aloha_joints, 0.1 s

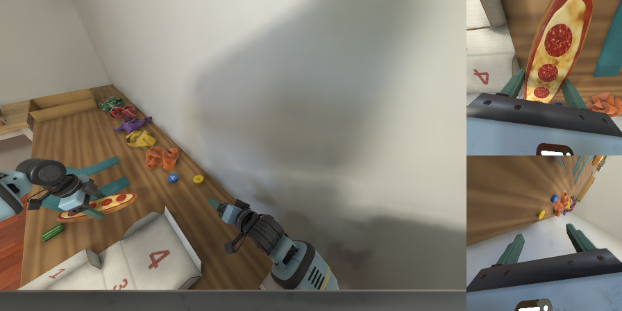R joints 20 12 -44 118 6 -52 63, 419 42 139, 68 59 -44, -15 69 70, 85. L joints 61 76 -63 94 87 -71 -50, 421 481 124, 10 -14 -98, 91 42 3, 71. Torso joints 505. Base. Head 0 41. Camera 114 0 638, 75 0 -66, 0 -100 0
[1.071, 1.335, -1.103, 1.649, 1.521, -1.246, -0.872, 0.65, 0.346, 0.213, -0.775, 2.061, 0.099, -0.908, 1.092, 0.77, 0.505, 0.000, 0.000, 0.000, -0.001, 0.720]

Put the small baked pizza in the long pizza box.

[1.004, 1.465, -1.117, 1.849, 1.544, -1.218, -1.066, 0.63, 0.345, 0.213, -0.775, 2.062, 0.098, -0.909, 1.092, 0.77, 0.505, 0.000, 0.000, 0.000, -0.002, 0.722]
